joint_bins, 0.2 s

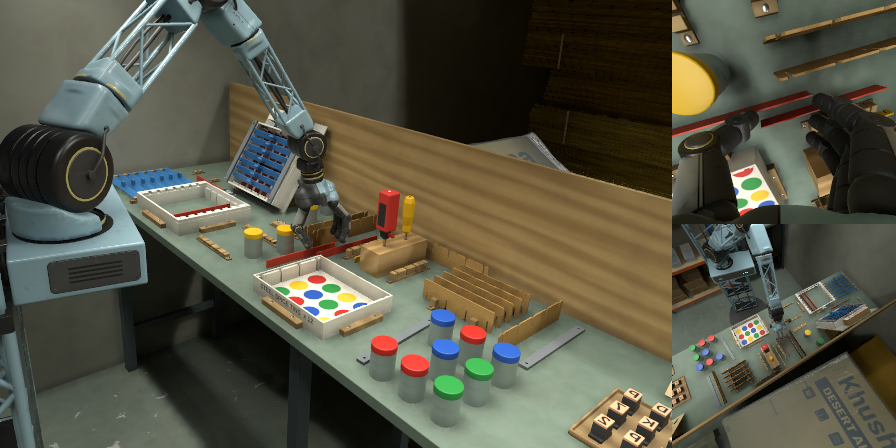R joints -39 47 -21 105 28 21 5, 719 254 57, 22 -1 -98, 97 -8 22, 69, tips 0 -47 176, 30 45 178, 0 46 178, -30 45 178. Torso joints 594. Base. Camera 17 -1020 672, 47 80 -37, 87 -48 6

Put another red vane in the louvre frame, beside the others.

127 121 131 144 129 118 127 140 128 127 128 128 128 128 128 128 128 128 128 128 128 128 128 128
